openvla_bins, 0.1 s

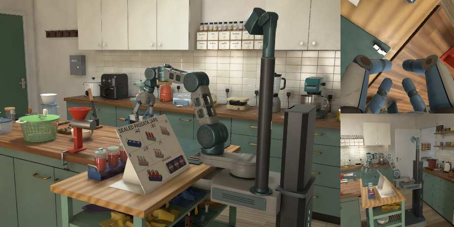R -162 23 1949, -28 90 33, -76 -42 50, 36, tips 0 -28 158, 27 0 157, 0 27 157, -27 0 158. Base. Camera 578, 1 -99 -17

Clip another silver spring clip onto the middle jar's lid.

131 143 137 121 133 119 57 128 128 128 128 128 128 128 128 128 128 128 128 128 128 128
